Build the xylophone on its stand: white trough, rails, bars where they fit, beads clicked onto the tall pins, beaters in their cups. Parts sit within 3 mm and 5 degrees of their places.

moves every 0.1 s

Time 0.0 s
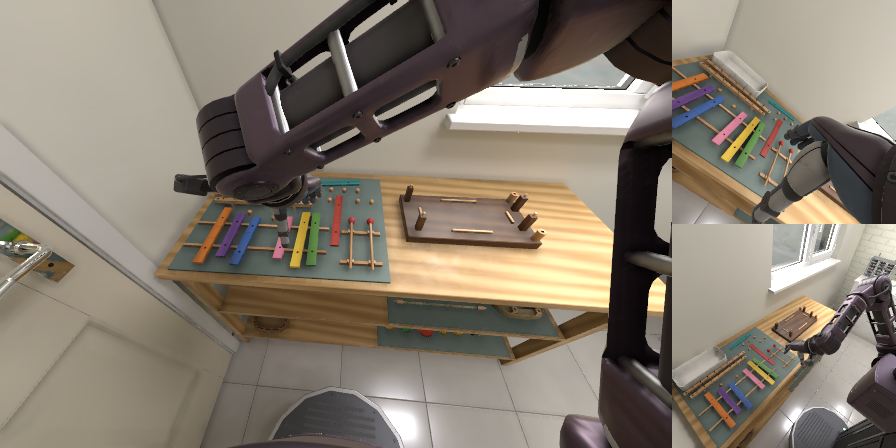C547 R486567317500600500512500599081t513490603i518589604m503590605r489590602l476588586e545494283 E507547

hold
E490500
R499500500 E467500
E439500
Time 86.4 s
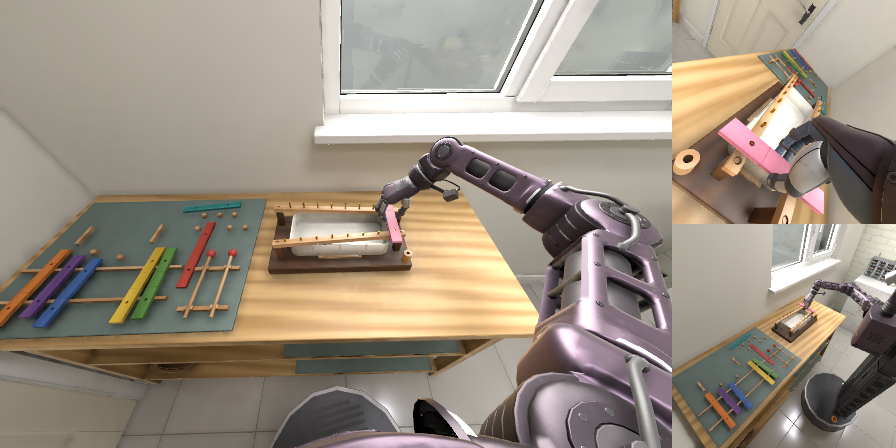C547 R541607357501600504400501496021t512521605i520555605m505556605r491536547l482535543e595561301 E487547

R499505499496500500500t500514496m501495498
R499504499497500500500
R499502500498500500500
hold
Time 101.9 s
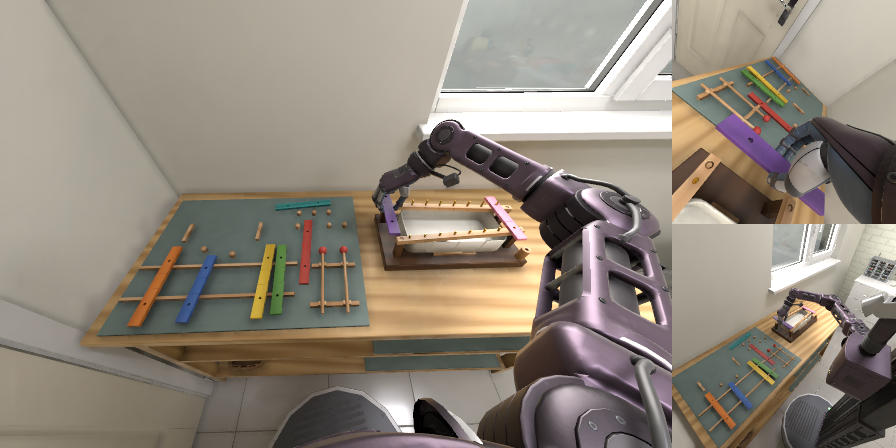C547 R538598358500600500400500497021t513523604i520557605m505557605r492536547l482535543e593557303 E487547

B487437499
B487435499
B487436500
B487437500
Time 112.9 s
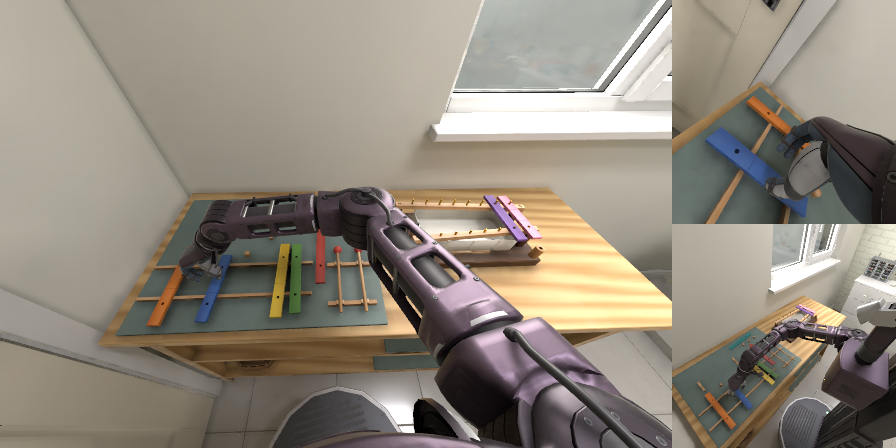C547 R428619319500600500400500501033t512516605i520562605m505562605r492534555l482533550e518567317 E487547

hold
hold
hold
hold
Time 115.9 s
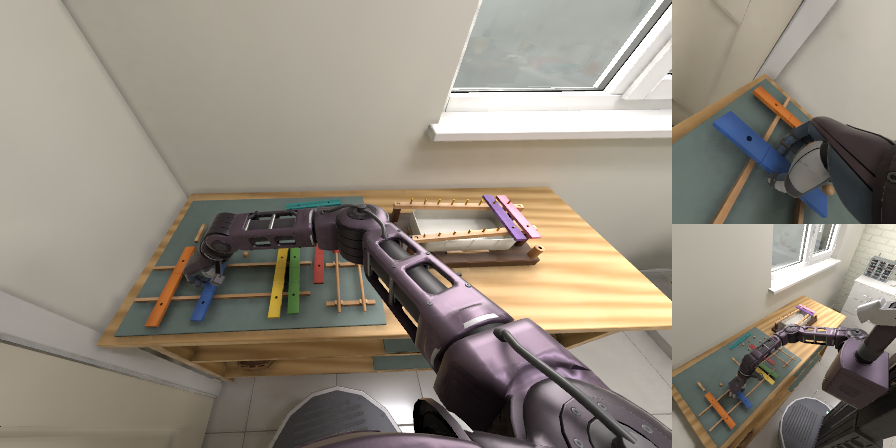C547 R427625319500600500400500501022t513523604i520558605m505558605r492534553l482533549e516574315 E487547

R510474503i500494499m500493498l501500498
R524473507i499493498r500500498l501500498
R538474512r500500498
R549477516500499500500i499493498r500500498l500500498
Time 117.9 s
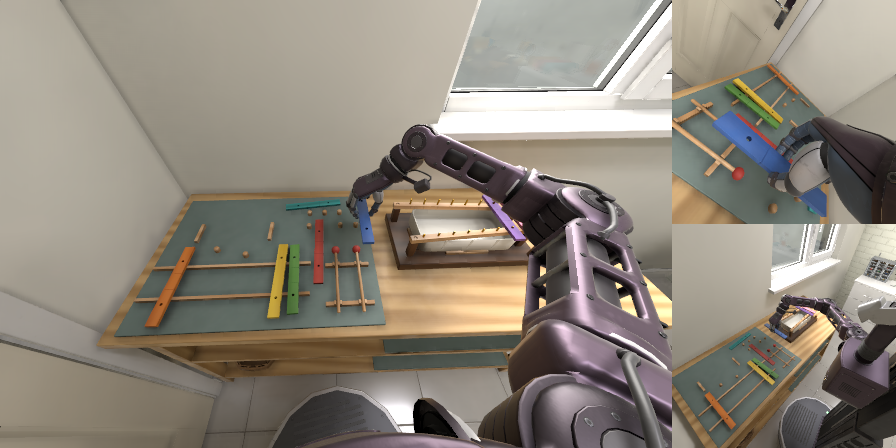C547 R524597352499600500400499496021t513523605i520557605m506557605r492535547l482535543e589559306 E487547

R549497516e514494489
R541500513e509491494
R532502510e506492496
R521504506e504494497
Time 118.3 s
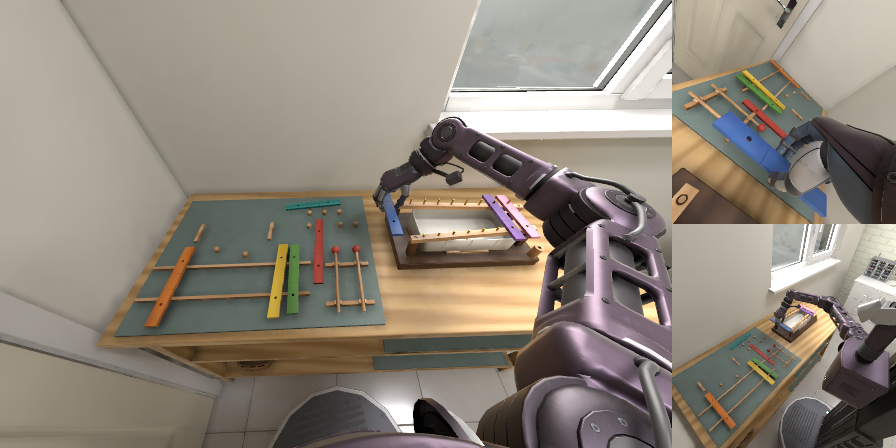C547 R540597357500600500400500496021t513523605i520557605m506557605r492535547l482535543e593557303 E487547

R512505504e501496500
R504503501
hold
hold
hold
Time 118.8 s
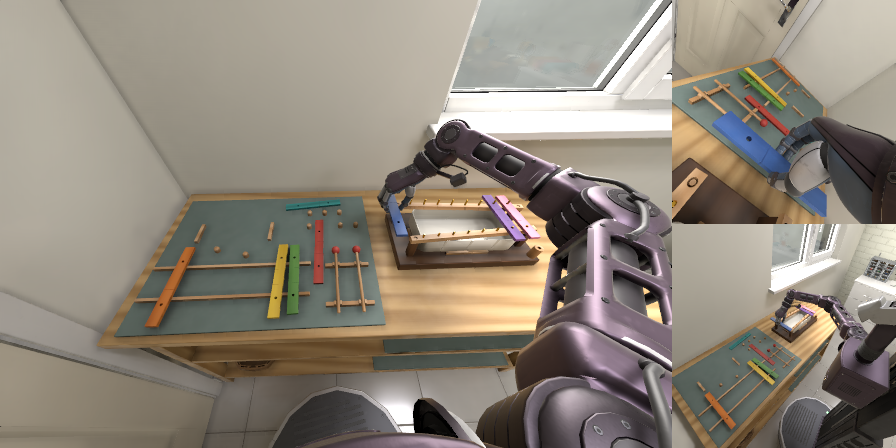C547 R542599358500600500400500496021t513523605i520557605m506557605r492535547l482535543e594556303 E487547

hold
hold
hold
R498499499
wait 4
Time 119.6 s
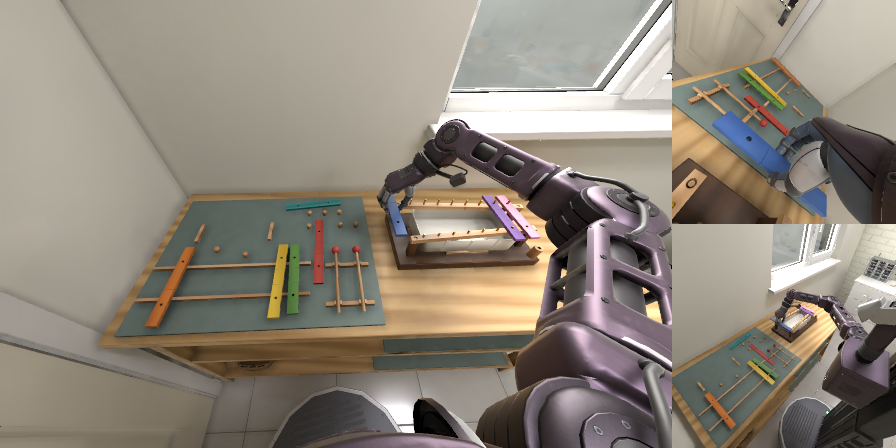C547 R541599358500600500400500496021t513523605i520557605m506557605r492535547l482535543e594556303 E487547

B499495500
B497485500
B496474500
B494464500
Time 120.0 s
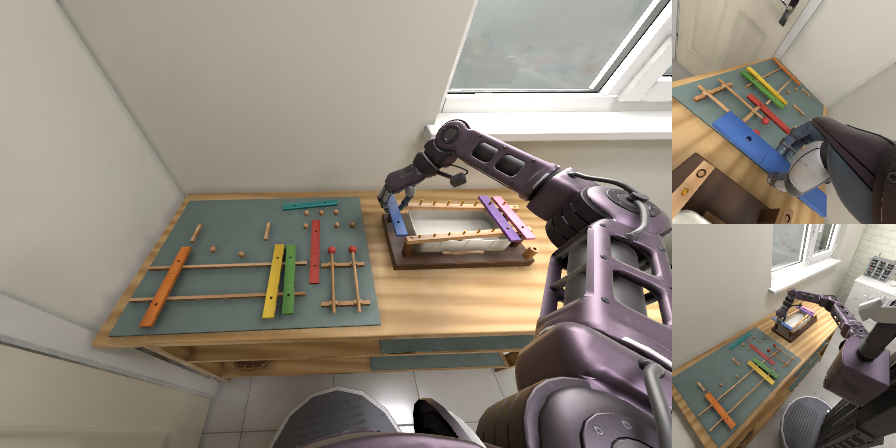C547 R542599358500600500400500496021t513523605i520557605m506557605r492535547l482535543e595556303 E487547

B492456501
B491448501
B490443501
B490440500
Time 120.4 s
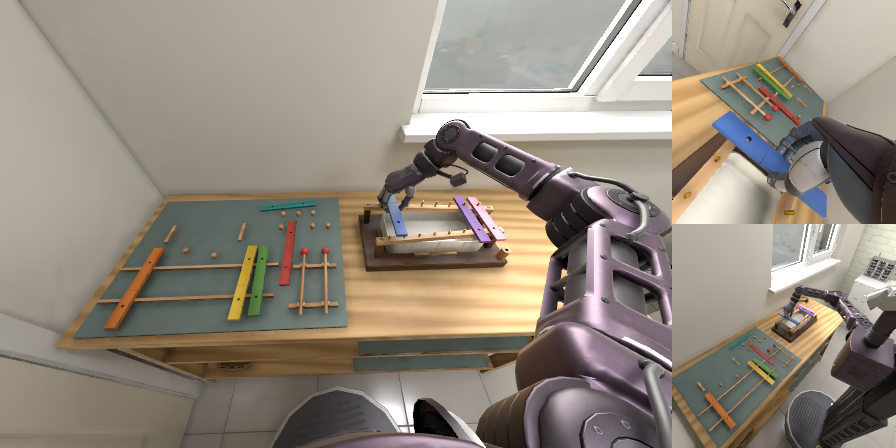C547 R542599358500600500400500496021t513523605i520557605m506557605r492535547l482535543e594556303 E487547

B489439500
B490440501
R499499499 B490443501
B491448501
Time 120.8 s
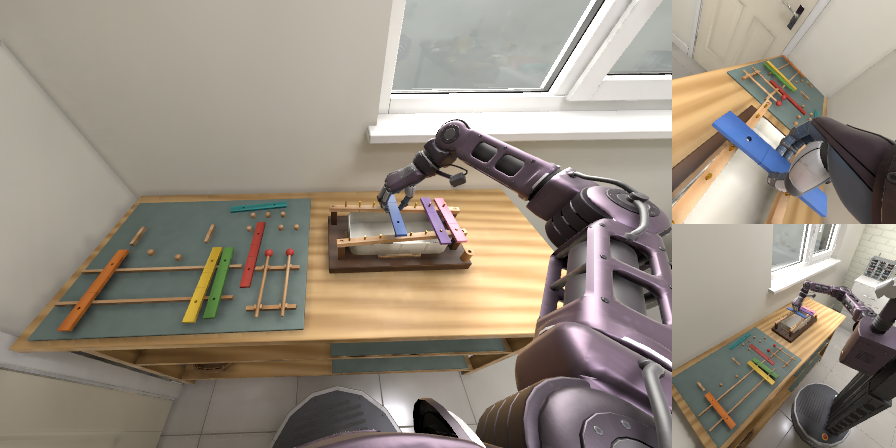C547 R541599358500600500400500496021t513523605i520557605m506557605r492535547l482535543e593556303 E487547

B492455500
B494464500
B496474500
B497484500
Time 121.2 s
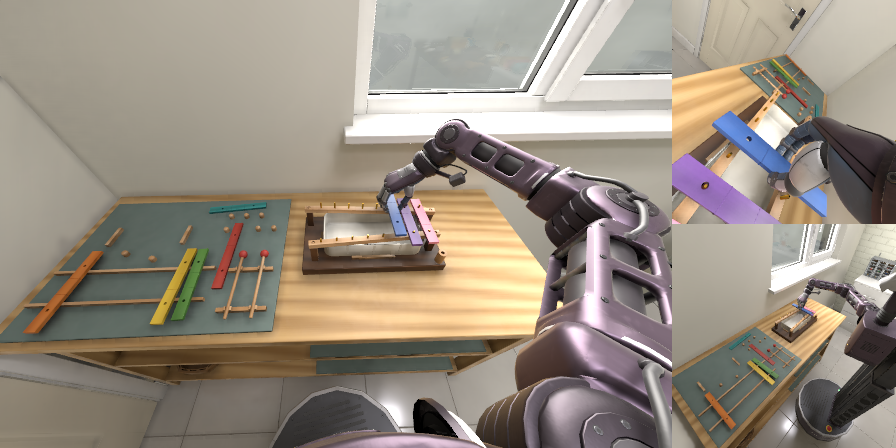C547 R541599358500600500400500496021t513523605i520557605m506557605r492535547l482535543e592556303 E487547

hold
hold
hold
hold
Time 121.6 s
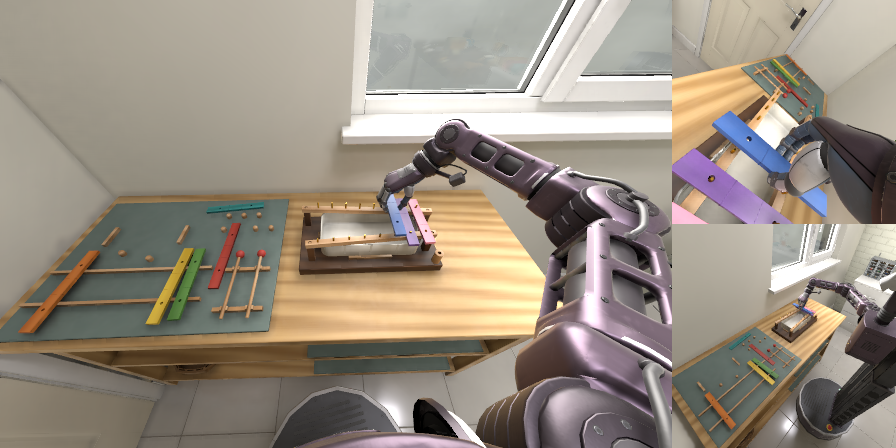C547 R541599358500600500400500496021t513523605i520557605m506557605r492535547l482535543e594556303 E487547

hold
hold
hold
hold
hold
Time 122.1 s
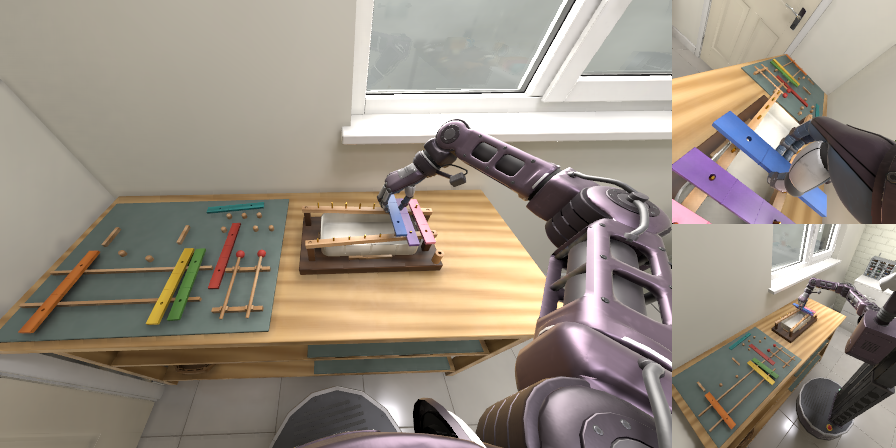C547 R541599358500600500400500496021t513523605i520557605m506557605r492535547l482535543e594556303 E487547

hold
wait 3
R500503498502500500500
R500508496505500500500
R500512495507500501500
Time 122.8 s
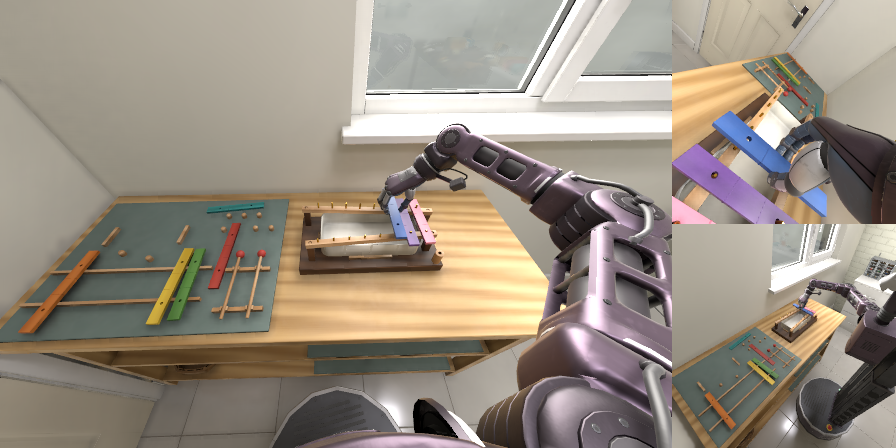C547 R542601358500600504400500496021t513523605i520557605m506557605r492535547l482535543e595556301 E487547

R500512495507500501500t500513496i500495499m499493497r500501499
R500511496505500501500
R499509498
R499505499
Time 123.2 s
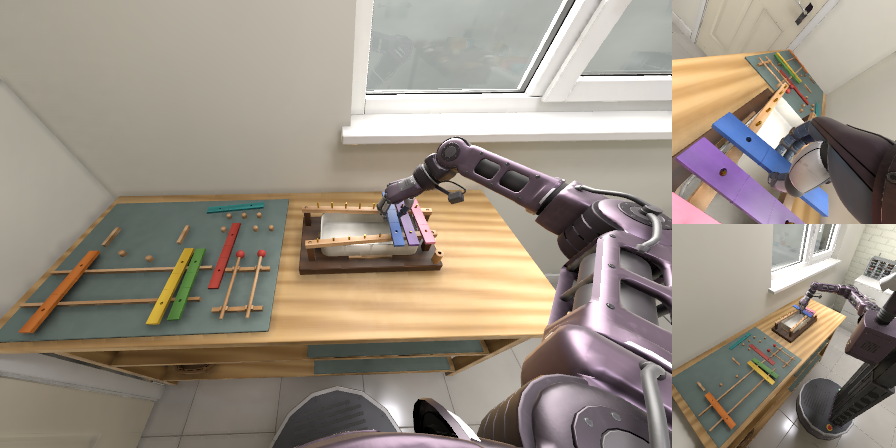C547 R542605357499600510400499496021t512523604i520557605m505557605r492536547l482535543e597558299 E487547

hold
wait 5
R499501499499500499500
R499502499498500499500
R499503500497500500500
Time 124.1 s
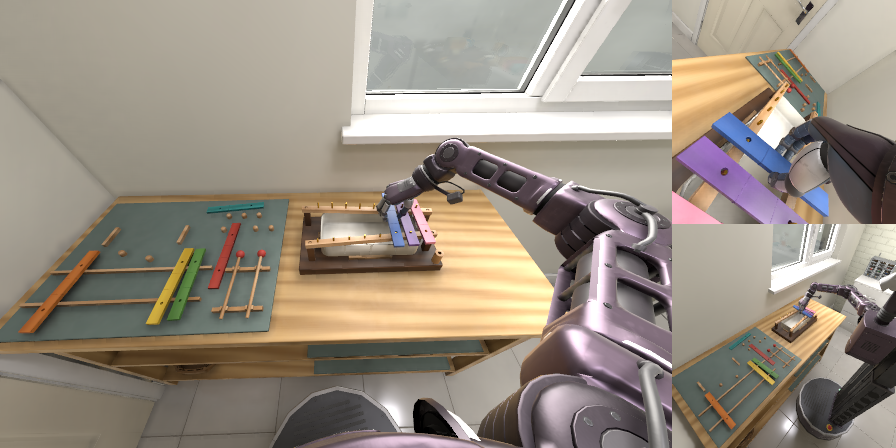C547 R542606357499600508400500496021t512523604i520557605m505557605r492536547l482535543e597559299 E487547

R499504500496500500500
R499505500495500500500
R499505500495500499500
R500504500496500499500
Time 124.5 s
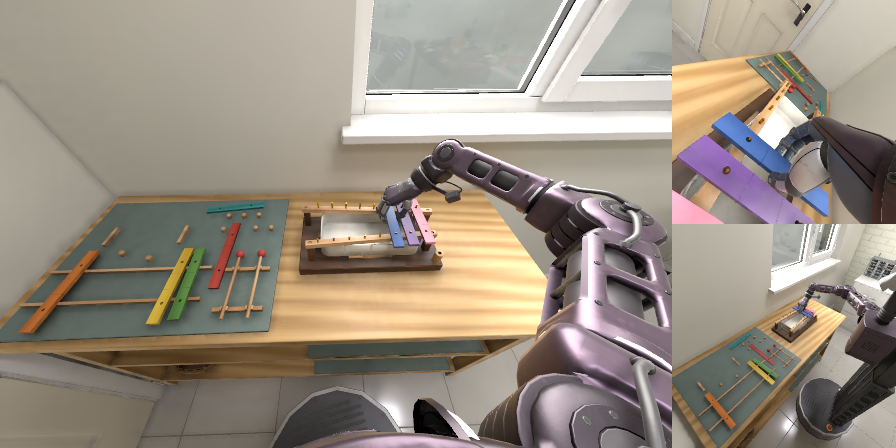C547 R542608357500600501400500496021t512523604i520557605m505557605r492536547l482535543e595560301 E487547

R499503499497500500500
hold
R499500499
hold
Rt502513497i499494499
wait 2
R499500499t501507498i500497499m500497499
R498500499t499500500i501500500m500500501
